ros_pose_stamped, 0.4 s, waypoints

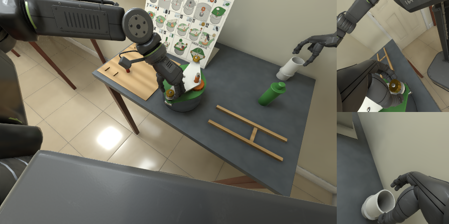R 687 -450 111, 0 0 -100, 98 20 0, 63, tips 13 2 104, 20 77 106, 5 77 105, -9 33 55, -18 33 50. L 393 56 133, 1 2 -100, 32 95 3, 33, tips 13 -17 104, 20 -62 105, 5 -62 105, -9 -34 53, -18 -33 48. Base. Head 10 60. Camera 120 11 486, 49 9 -87, 17 -98 0
right_pose: {position: {x: 0.6875, y: -0.4505, z: 0.1106}, orientation: {x: 0.631, y: 0.775, z: 0.001, w: 0.002}}
right_gripper: {position: 0.0629}
right_thumb: {thumb_x: 0.0127, thumb_y: 0.0015, thumb_z: 0.1044}
right_index: {index_x: 0.0199, index_y: 0.0769, index_z: 0.1055}
right_middle: {middle_x: 0.0051, middle_y: 0.0771, middle_z: 0.1054}
right_ring: {ring_x: -0.0087, ring_y: 0.0334, ring_z: 0.0554}
right_little: {little_x: -0.0177, little_y: 0.0330, little_z: 0.0501}
left_pose: {position: {x: 0.3928, y: 0.0564, z: 0.1333}, orientation: {x: 0.161, y: 0.987, z: 0.013, w: 0.003}}
left_gripper: {position: 0.0325}
left_thumb: {thumb_x: 0.0129, thumb_y: -0.0171, thumb_z: 0.1040}
left_index: {index_x: 0.0203, index_y: -0.0622, index_z: 0.1051}
left_middle: {middle_x: 0.0052, middle_y: -0.0622, middle_z: 0.1054}
left_ring: {ring_x: -0.0085, ring_y: -0.0344, ring_z: 0.0530}
left_little: {little_x: -0.0183, little_y: -0.0333, little_z: 0.0481}
base: {forward: 0.0000, left: 0.0000, turn_left: 0.000}
head: {pan: 0.176, tilt: 1.047}

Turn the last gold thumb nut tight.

right_pose: {position: {x: 0.6878, y: -0.4509, z: 0.1103}, orientation: {x: 0.631, y: 0.775, z: 0.000, w: 0.002}}
right_gripper: {position: 0.0630}
right_thumb: {thumb_x: 0.0126, thumb_y: 0.0015, thumb_z: 0.1044}
right_index: {index_x: 0.0206, index_y: 0.0771, index_z: 0.1055}
right_middle: {middle_x: 0.0052, middle_y: 0.0776, middle_z: 0.1055}
right_ring: {ring_x: -0.0088, ring_y: 0.0333, ring_z: 0.0554}
right_little: {little_x: -0.0174, little_y: 0.0330, little_z: 0.0502}
left_pose: {position: {x: 0.3911, y: 0.0551, z: 0.1351}, orientation: {x: -0.014, y: 1.000, z: 0.000, w: 0.001}}
left_gripper: {position: 0.0083}
left_thumb: {thumb_x: 0.0139, thumb_y: -0.0330, thumb_z: 0.1009}
left_index: {index_x: 0.0190, index_y: -0.0544, index_z: 0.1041}
left_middle: {middle_x: 0.0052, middle_y: -0.0536, middle_z: 0.1032}
left_ring: {ring_x: -0.0086, ring_y: -0.0338, ring_z: 0.0549}
left_little: {little_x: -0.0180, little_y: -0.0334, little_z: 0.0485}
base: {forward: 0.0001, left: 0.0000, turn_left: 0.000}
